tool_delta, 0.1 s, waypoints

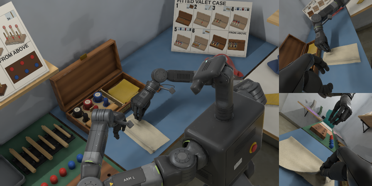R -69 1448 1342, -23 94 -26, -64 -35 -69, 0, tips 15 41 126, 21 49 125, 8 49 126, -10 43 56, -22 41 51. L -148 1334 1156, -1 100 0, -30 0 -95, 32, tips 15 -23 124, 24 -71 126, 6 -71 125, -10 -41 66, -21 -39 60. Base. Camera 1496, -3 69 72, 100 5 0

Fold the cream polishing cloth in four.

R503512487501500500500t502527489i498488495m498488493r500500500l501499501 L501500500500500500499t500500500i500500500m500500500r500500500l501500499 B500500500
